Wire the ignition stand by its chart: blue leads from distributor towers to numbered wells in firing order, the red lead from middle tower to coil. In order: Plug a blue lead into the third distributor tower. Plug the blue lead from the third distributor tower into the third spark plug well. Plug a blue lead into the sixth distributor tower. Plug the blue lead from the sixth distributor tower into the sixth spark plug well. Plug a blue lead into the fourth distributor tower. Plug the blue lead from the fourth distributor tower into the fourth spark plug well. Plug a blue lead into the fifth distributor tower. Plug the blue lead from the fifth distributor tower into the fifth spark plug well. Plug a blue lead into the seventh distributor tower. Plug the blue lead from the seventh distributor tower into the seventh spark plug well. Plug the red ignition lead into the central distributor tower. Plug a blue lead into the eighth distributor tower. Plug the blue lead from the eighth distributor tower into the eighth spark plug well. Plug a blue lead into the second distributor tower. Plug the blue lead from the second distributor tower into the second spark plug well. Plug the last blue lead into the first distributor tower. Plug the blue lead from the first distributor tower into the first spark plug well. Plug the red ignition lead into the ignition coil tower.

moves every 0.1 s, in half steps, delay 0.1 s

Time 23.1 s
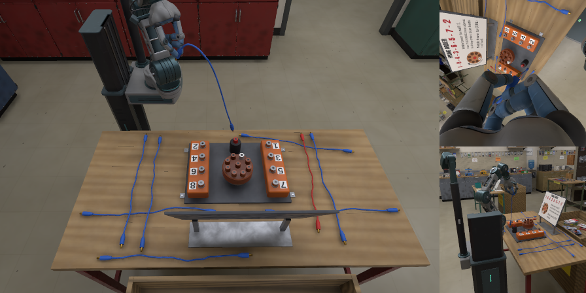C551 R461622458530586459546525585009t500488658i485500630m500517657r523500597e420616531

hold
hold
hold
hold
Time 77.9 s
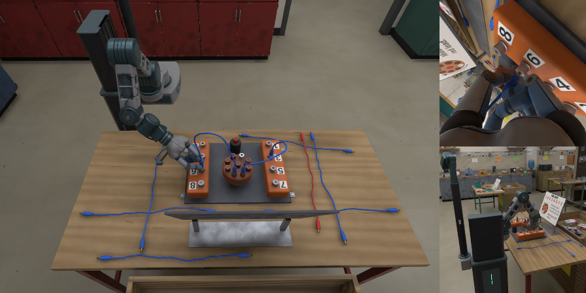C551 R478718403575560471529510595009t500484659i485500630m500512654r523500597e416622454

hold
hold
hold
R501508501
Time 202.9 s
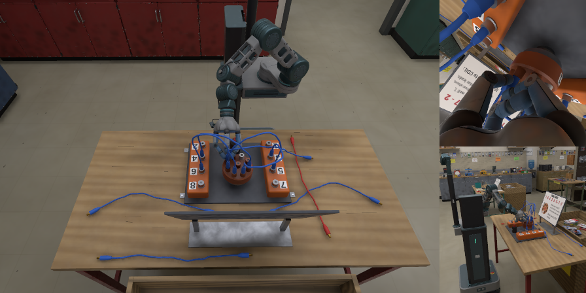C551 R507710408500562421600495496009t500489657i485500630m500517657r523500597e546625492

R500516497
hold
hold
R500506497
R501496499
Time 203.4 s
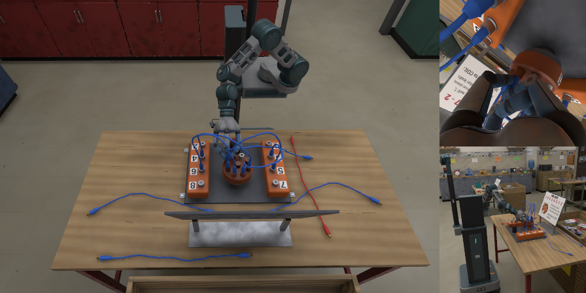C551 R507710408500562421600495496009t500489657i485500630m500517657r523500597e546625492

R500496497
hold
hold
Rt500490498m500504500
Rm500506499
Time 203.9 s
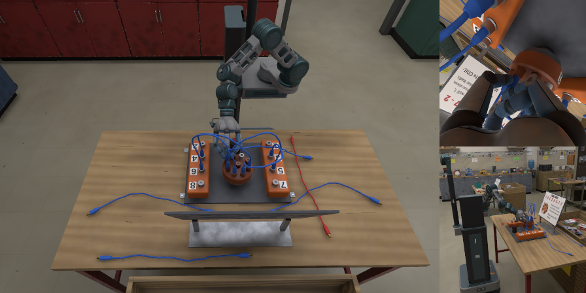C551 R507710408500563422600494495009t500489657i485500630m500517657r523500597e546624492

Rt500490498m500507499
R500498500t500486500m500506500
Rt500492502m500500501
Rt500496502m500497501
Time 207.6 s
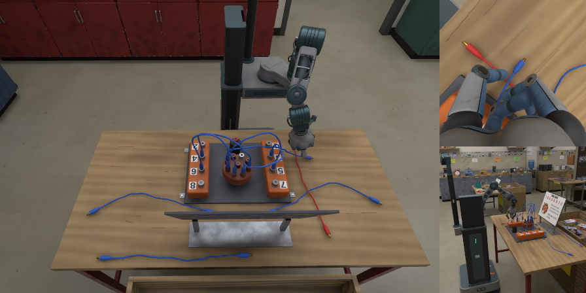C551 R598731429531595508502508400027t500474657i485500630m500520657r523500597e586624477

R513506498
hold
hold
hold
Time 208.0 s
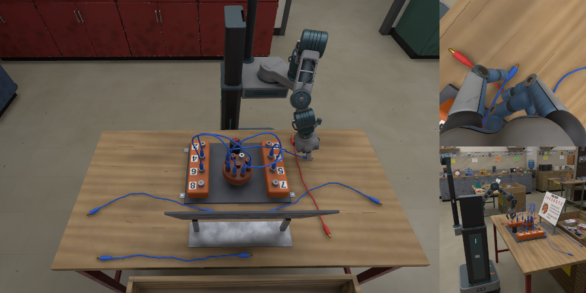C551 R602733428532594508500508400027t500474657i485500630m500520657r523500597e588625475

Rm500496500
hold
hold
hold
hold
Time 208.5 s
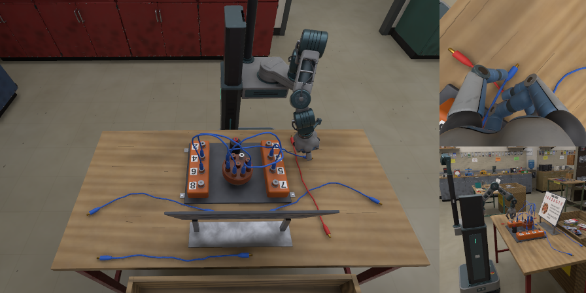C551 R602733428532594508500508400024t500474657i485500630m500516657r523500597e588625476

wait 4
R507518501
R514538503
R518542501
R517534500
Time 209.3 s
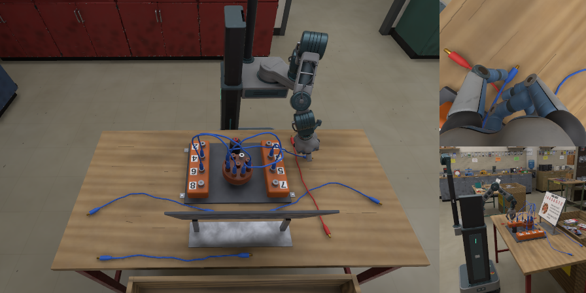C551 R603735428533594508500508400024t500474657i485500630m500516657r523500597e588627474

R510524501
R504516501
R500508500
hold
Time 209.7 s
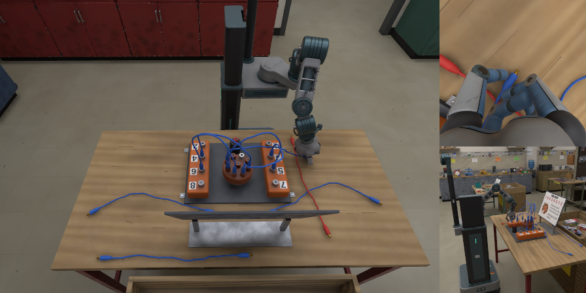C551 R606742428532594508500508400024t500474657i485500630m500516657r523500597e589629471

hold
hold
Rt500512500m500484491
Rt500515498
Rt500516497m500485491
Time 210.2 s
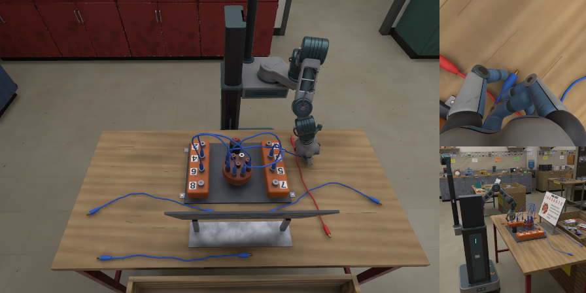C551 R606743428532594508500508400020t500475658i485500630m500514656r523500597e589630471

Rt500518494m500485490
Rt500520493
Rt500518493
R500500500m500483489
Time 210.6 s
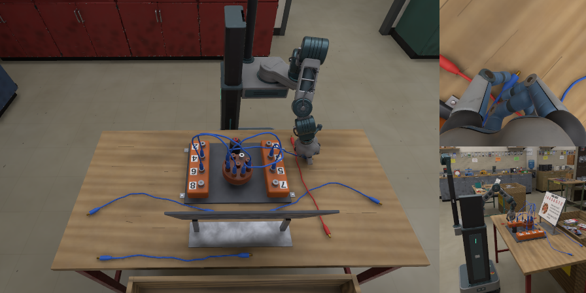C551 R606743428532594508500508400010t500482659i485500630m500511654r523500597e589630471

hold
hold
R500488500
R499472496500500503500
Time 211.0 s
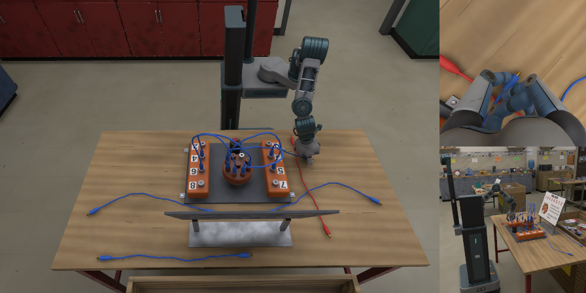C551 R606743428532594508500508400009t500483660i485500630m500511654r523500597e589630471

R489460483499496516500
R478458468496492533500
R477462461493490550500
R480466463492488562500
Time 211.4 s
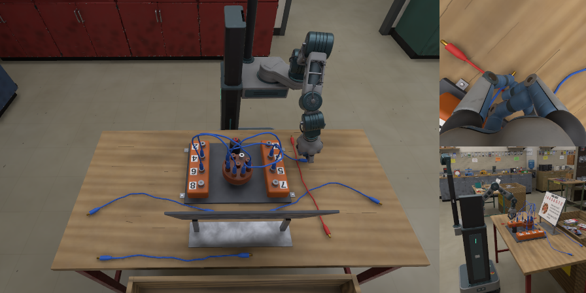C551 R602735424517598507502507400000t500491656i485500630m500504650r523500597e593626474

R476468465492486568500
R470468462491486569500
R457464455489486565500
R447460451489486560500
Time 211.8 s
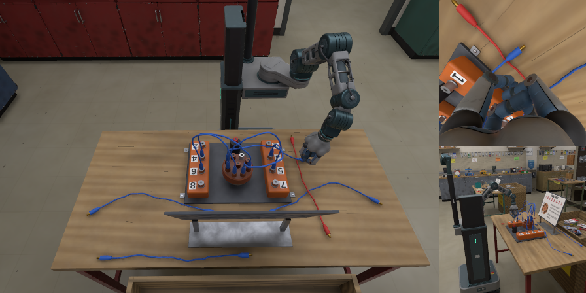C551 R595729417477597502509505400000t500491656i485500630m500504650r523500597e609627475

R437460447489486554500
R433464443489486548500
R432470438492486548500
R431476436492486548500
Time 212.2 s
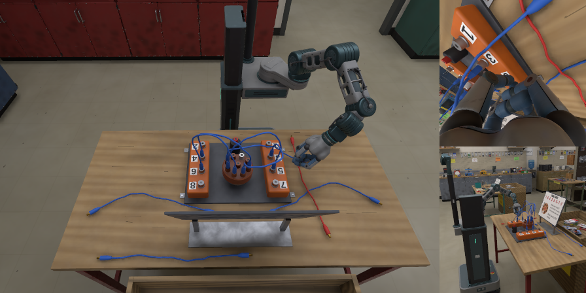C551 R580719404441580491518502402000t500491656i485500630m500504650r523500597e616634469

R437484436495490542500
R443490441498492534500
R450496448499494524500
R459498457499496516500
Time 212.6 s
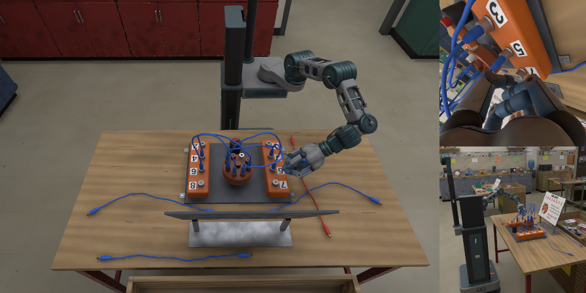C551 R568716393424564485523506403000t500491656i485500630m500504650r523500597e616648458

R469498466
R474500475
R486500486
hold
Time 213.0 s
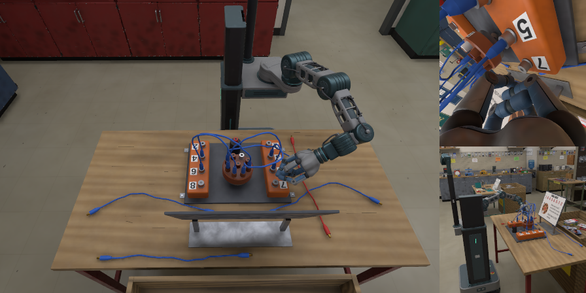C551 R560716385420558484524507403000t500491656i485500630m500504650r523500597e612657453

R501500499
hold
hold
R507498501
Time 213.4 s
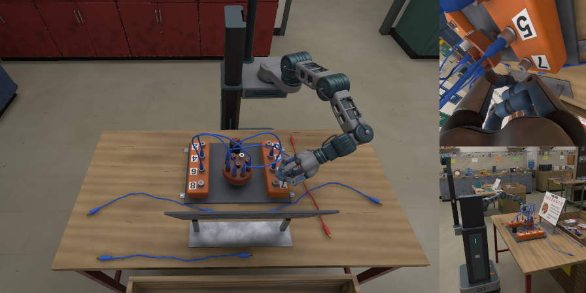C551 R560716384420558484525507403000t500491656i485500630m500504650r523500597e612657452

R516496504
R530492507
R537492511
R534504528500502494500e524472524
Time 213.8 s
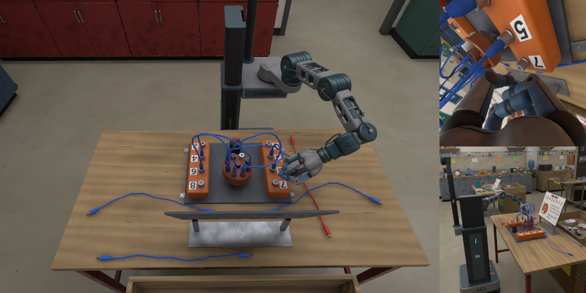C551 R564714385420558484525507403000t500491656i485500630m500504650r523500597e614658453

R525518549500502486500e522434541
R525524561501504470500
R530524561502508452500
R530522555506514439500
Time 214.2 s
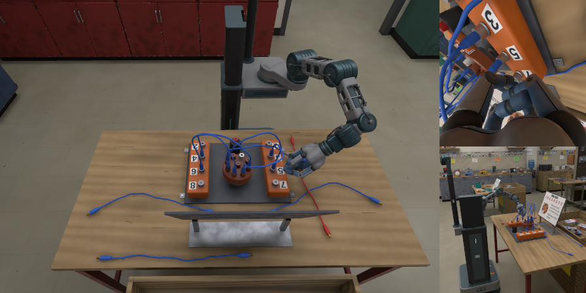C551 R571719395429569485523503403000t500491656i485500630m500504650r523500597e618647460

R532520551509518433500
R534518548511520432500
R537520548512520433500
R537522548511520435500
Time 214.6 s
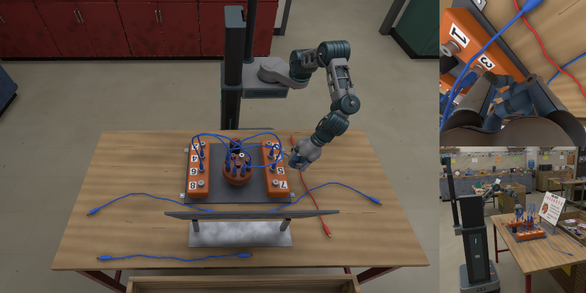C551 R578724405461592495513500401000t500491656i485500630m500504650r523500597e608632470

R533522546511520435500
R532520545509520433500
R533522546509518433500
R536522546508514443500
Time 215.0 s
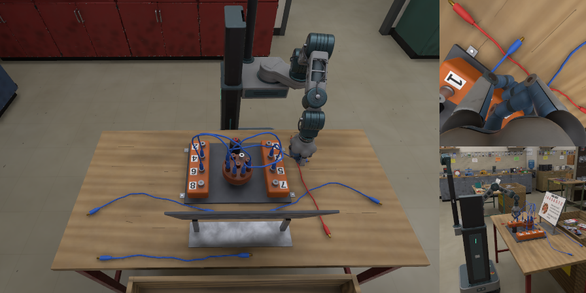C551 R588729416510599504497504400000t500491656i485500630m500504650r523500597e594628474

R537522545505508460500
R530516535503504477500
R514508517500502489500
hold
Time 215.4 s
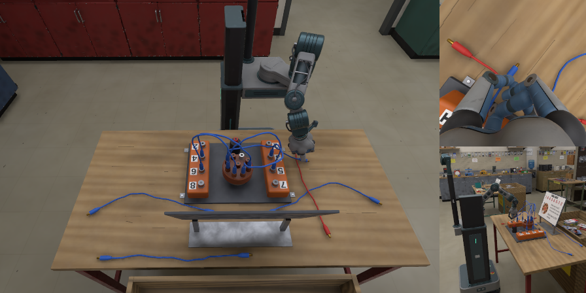C551 R596733425533594505493508401000t500491656i485500630m500504650r523500597e585628475

hold
hold
Rt500493500m500508505
Rt500488500m500510506
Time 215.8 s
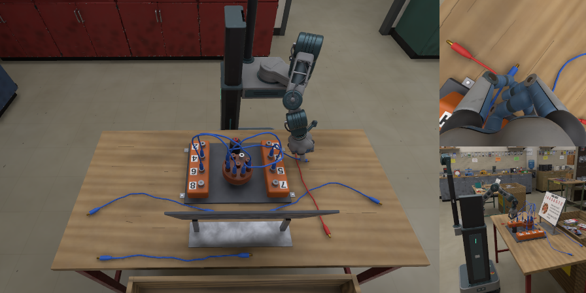C551 R596733425535594505493508401000t500491656i485500630m500504650r523500597e584628475

Rt500487500m500510506
Rt500488501m500508505
hold
Rt500496501m500503502
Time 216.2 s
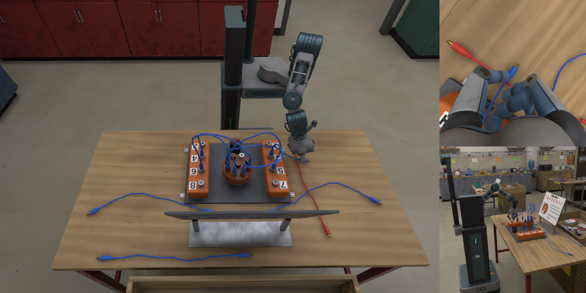C551 R596733424535594505493508401018t500476657i485500630m500514656r523500597e584628475

hold
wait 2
R508520500500502500500
R516540501501504499500
R521544501
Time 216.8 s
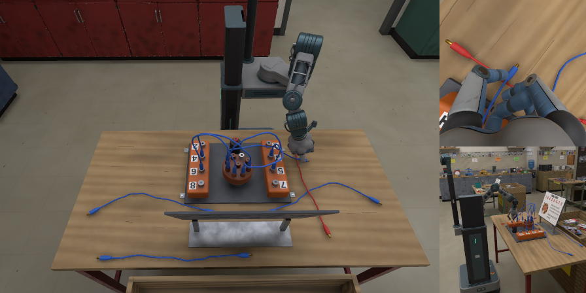C551 R596733424535594505492508401022t500474657i485500630m500516657r523500597e584629475

R517534500500502500500
R510522498
R503516500
hold
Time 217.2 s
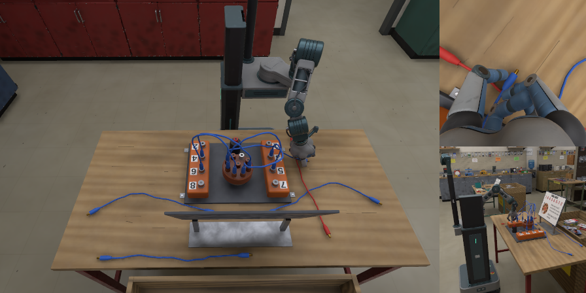C551 R600741424535593505491509401022t500474657i485500630m500516657r523500597e585632472

hold
hold
R500500500
Rt500510500m500489496
Rt500515498m500484491
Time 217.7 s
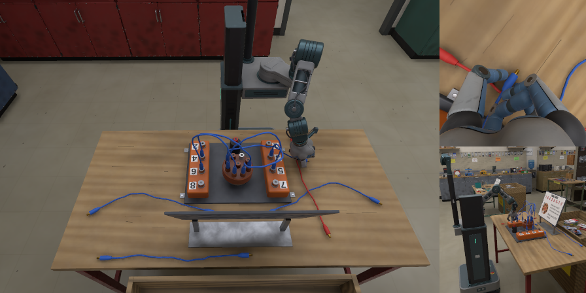C551 R600743424535593505491509401022t500474657i485500630m500516657r523500597e585633471

Rt500515497m500484491
Rt500517495m500485490
Rt500519494
Rm500484490
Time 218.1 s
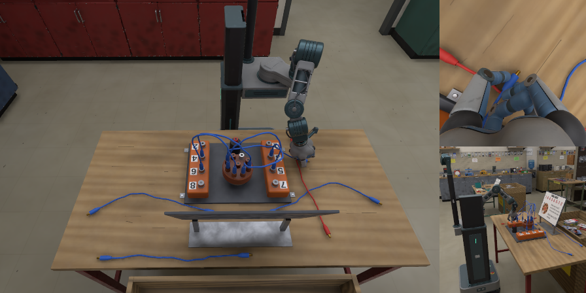C551 R600743424535593505491509401011t500481659i485500630m500511655r523500597e585633471

hold
Rt500515493m500481489
hold
hold
R500488500
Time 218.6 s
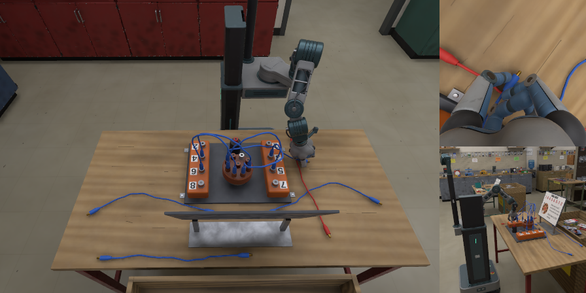C551 R600743424535593505491509401010t500484660i485500630m500513656r523500597e585633471

R499474496500500503500
R491462486499494518500
R484458473499490535500
R486462469500486551500
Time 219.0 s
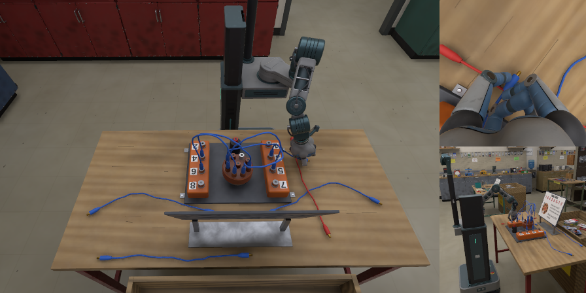C551 R599738423530595505491508401010t500484660i485500630m500513656r523500597e587630473

R484468470501484562500
R484470470498482568500
R480468469496482569500
R469462464494480564500
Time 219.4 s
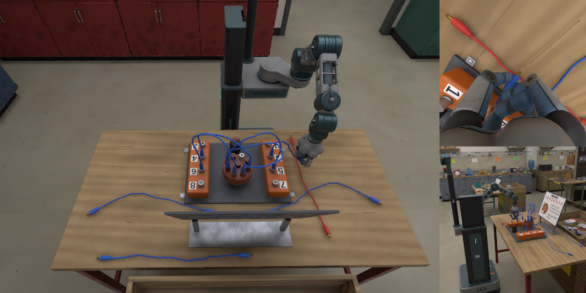C551 R594731417491599506500506400010t500484660i485500630m500513656r523500597e604629474

R459458457492480559500
R447456451491480555500
R443460447491478552500
R439468443492480551500
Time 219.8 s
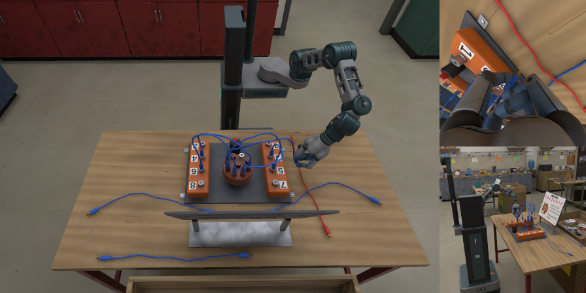C551 R584723408451587498512504401010t500484660i485500630m500513656r523500597e615634469

R436476440493482550500
R439484440496486541500
R444490443499492533500
R453494451499496521500
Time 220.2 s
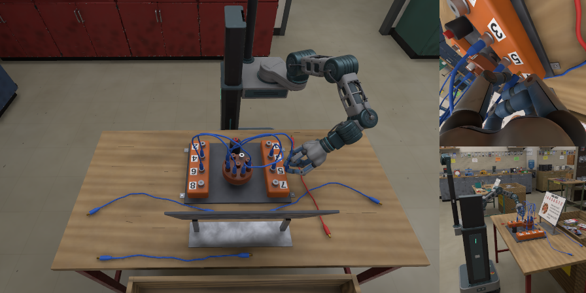C551 R570717395428568487523506403010t500484660i485500630m500513656r523500597e617645461

R461500459500496514500
R470500468
R476500473
R484500485
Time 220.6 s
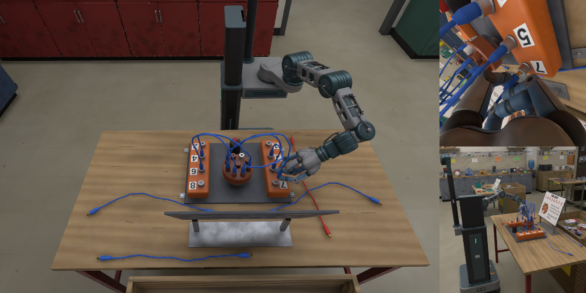C551 R562716387421560486524509403010t500484660i485500630m500513656r523500597e613656453

hold
hold
hold
hold
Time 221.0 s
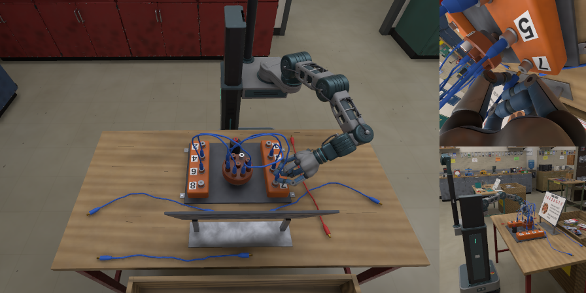C551 R560716385421559485525509403010t500484660i485500630m500513656r523500597e611658452

hold
hold
R500504497497502500500
R500508497496504501500
R499510499
